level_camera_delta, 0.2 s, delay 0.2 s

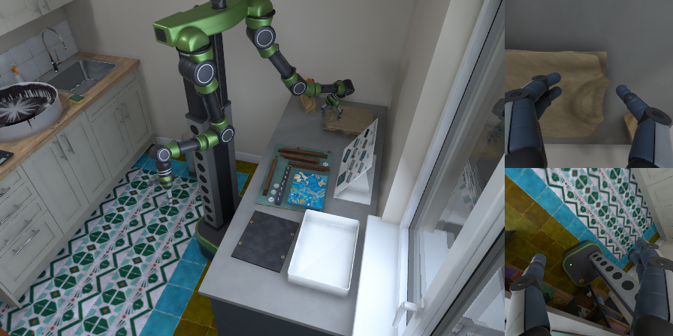R -469 1247 1216, -28 94 21, -51 -33 80, 126, tips 0 -75 146, 12 74 147, -12 74 147. L 458 1333 1948, 1 100 3, -93 -1 38, 81, tips 0 50 146, 12 -48 147, -12 -48 147. Base. Camera 1443, -2 67 74, 100 3 0

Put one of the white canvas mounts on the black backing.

R500500500500500500500t500500500i500500500m500500500 L486556392499467493464t500480484i500519484m500519484 B500500500
